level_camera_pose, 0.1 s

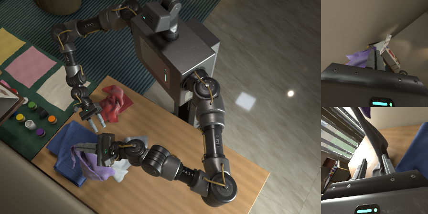R -355 1462 632, 50 35 -79, -81 51 -28, 45. L -313 1041 375, -98 14 16, 6 -53 85, 3. Base. Camera 2482, -2 89 46, 100 3 0
R411866408550535421419551472045 L422760344402514516506447585003 B500500500

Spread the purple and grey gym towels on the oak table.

R411866408549535420419551472045 L422757343404517523513455588000
